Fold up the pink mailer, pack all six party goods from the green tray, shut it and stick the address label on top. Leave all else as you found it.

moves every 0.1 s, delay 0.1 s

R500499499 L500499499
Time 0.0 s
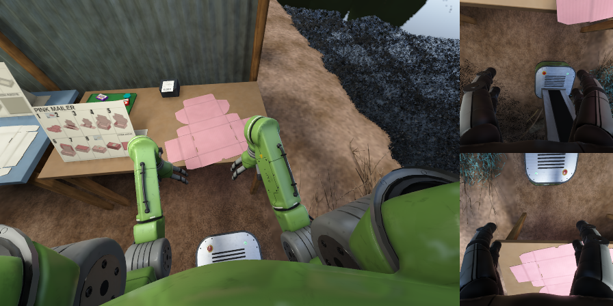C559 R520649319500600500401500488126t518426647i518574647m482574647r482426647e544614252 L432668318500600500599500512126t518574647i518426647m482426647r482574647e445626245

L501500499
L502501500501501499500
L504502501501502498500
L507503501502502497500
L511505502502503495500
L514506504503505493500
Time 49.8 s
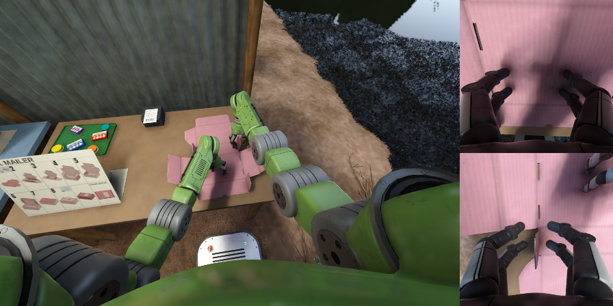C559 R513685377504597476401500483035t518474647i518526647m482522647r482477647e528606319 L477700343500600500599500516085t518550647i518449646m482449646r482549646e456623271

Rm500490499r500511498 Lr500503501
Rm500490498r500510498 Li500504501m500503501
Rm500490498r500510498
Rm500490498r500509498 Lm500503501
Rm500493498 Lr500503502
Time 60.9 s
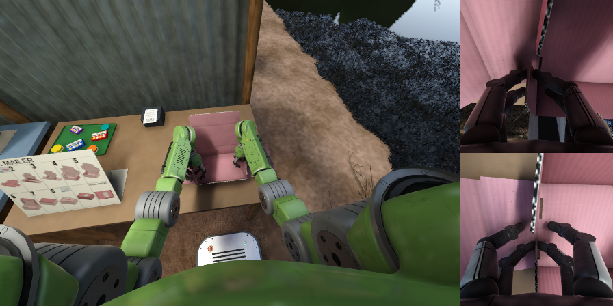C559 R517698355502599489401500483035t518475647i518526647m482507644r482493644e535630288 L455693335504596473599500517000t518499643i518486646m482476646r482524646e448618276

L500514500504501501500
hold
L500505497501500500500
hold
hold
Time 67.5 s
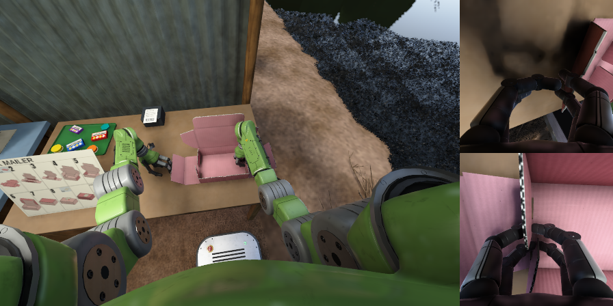C559 R518699355502599489401501483000t519484647i518499639m482506644r482492644e536630287 L412697343538590479593463510005t519544646i518523612m482484647r482542646e420611291

L520506501500500497500i500500495r500508500
L521504500500499497500t499499500i500500495r500509500
L520499500502499497500t499494498i500500495
L519495499504498498500t499496498i500500495r500503500
L519491499506496498500i500500495r500495500e515516476
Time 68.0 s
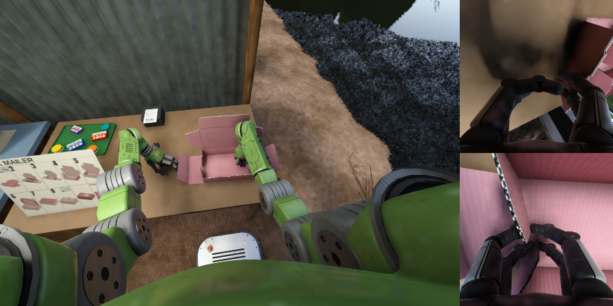C559 R518699355502599490401501484000t519482648i518497638m482505644r482490645e535630287 L420697345545587481589456510001t518540645i518523604m482484647r482551647e421612293

L517483500508496498500i500499496r500489500e515515473
L519480500508496498500i500499496r500486500
L521479501507496499500r500487499
L523481501506497500500t500499500r500496499
L524482501504498501500t499498500r500505500
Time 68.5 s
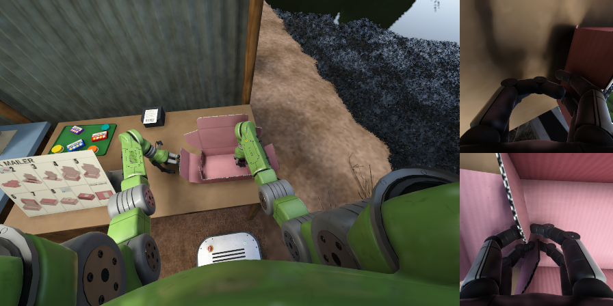C559 R517700355502599490401501484000t519482648i518497638m482506644r482490644e535630287 L430689345548588495587453510001t518538644i518522598m482484647r482536646e429619280

L525484502502499501500t499498500r500508501
L525486503t499498500r500507501
L523489502t500498499
L521491502r500506499
L522497502r500508499
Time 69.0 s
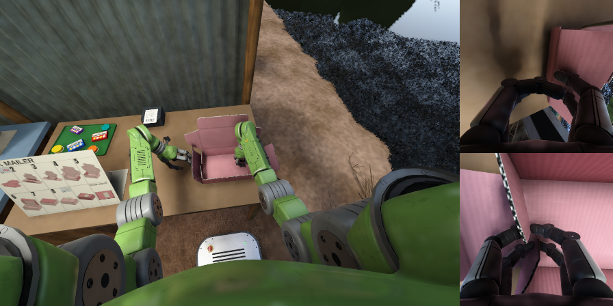C559 R517700355502599489401501484000t519482648i518497638m482506644r482490644e535630287 L442682346547588498588454510000t517535644i518522598m482484647r482542647e435621274

L524501503r500510499
Re500499501 L524506502501499501500r500509499e509512497
Re500498501 L522509501502499502500r500505500e510518493
Re500498501 L515507500503498506500r500498501e510515490
L508505499504498509500r500492502
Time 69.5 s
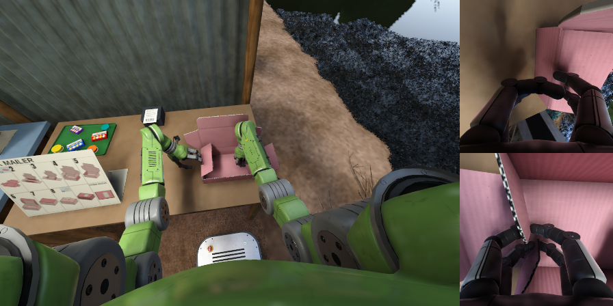C559 R517699355502599490401501484000t518482648i518497638m482506644r482490644e535629287 L453683348545589500589455510000t517534643i518522598m482484647r482549645e439624273

L505504499504497512500r500492502
L504505499504497513500r500491502
L504506499504498514500t500499500r500490502
L503508499504499514500r500488501
L503510498504498514500r500488500
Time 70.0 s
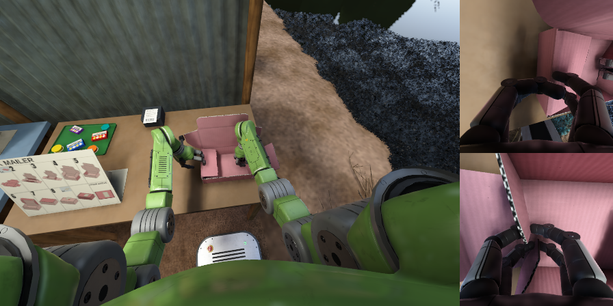C559 R517699356502599490401501484000t518482648i518497638m482506644r482490645e535629288 L454683348527596509595472511000t517532642i518522598m482484647r482545648e444627267

L502512498504498515500r500490499
L502515498503499518500t500502502r500493499
L502518498503499520500
L501519498501499515500
Lr500504500
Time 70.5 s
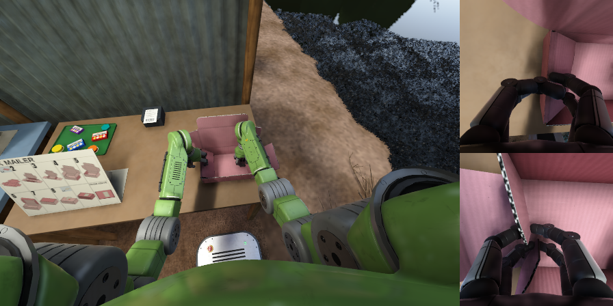C559 R517699356502599490401500483000t518482648i518497638m482506644r482490644e534629289 L456684350503598519599495511000t517525637i518522598m482484647r482541646e447629262

L496518497r500508501
Lr500510500
Lr500506501
Lr500500501
Lr500493501
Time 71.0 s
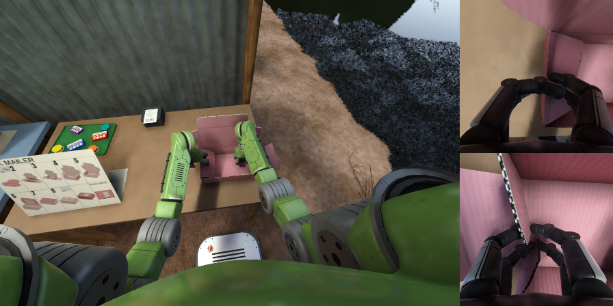C559 R517699356502599490401500483000t518482648i518497638m482506644r482490644e534629289 L456684350501598520599497511000t517525636i518522598m482484647r482552647e448629261

R500501501
R504501501
R508501502 L497516497
R510501502 L499511496496500499500
R510502503 L501506496496502495500
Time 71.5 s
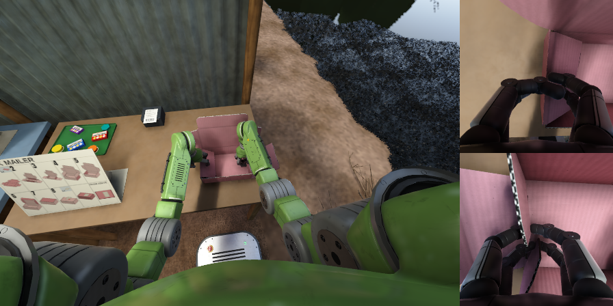C559 R519699356502599489401500483000t518482648i518497638m482507644r482492644e535629289 L456684350501598520599497511000t517524636i518522598m482484647r482550647e448629261

R507502503 L501503496496502490500
L500500496496501487500
L501500497496501487500t499506503
L502500499496502488500t500504502r500495500
L503500501496502489500t500502501r500495500
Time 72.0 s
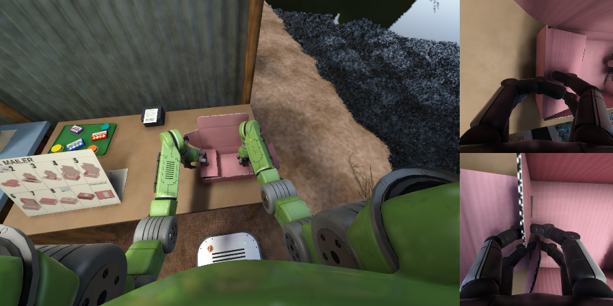C559 R522699356502599489401500483000t518483648i518497637m482507644r482493644e537629288 L458683348522597515597477509000t517531642i518522598m482484647r482545647e447629261

L503501501496501489500r500495500
L505503501496501491500r500495500
L507504502495502495500r500497500
L508504501497501501500
L506504500500500506500
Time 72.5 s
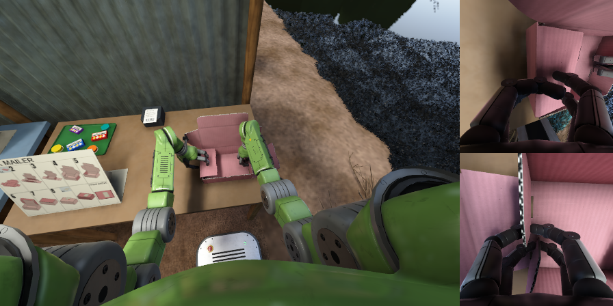C559 R522699356502599489401500483000t518483648i518497637m482507644r482493644e537629288 L461684348536593506593464509000t517533643i518522598m482484647r482539647e444628267

L504502499t500499499
L502501499500500503500t500498499
hold
hold
L502502500502499505500t499498499
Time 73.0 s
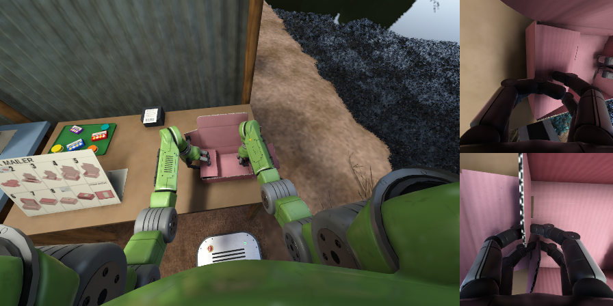C559 R522699356502599489401500483000t518483648i518497637m482507644r482493644e537629288 L462684348531595506595469509000t517531642i518522598m482484647r482539647e446627267

L504503500504499510500
L505504500505498513500t500498499
L505504500505498514500t500498499
L505506499505499516500
L504507499504499517500
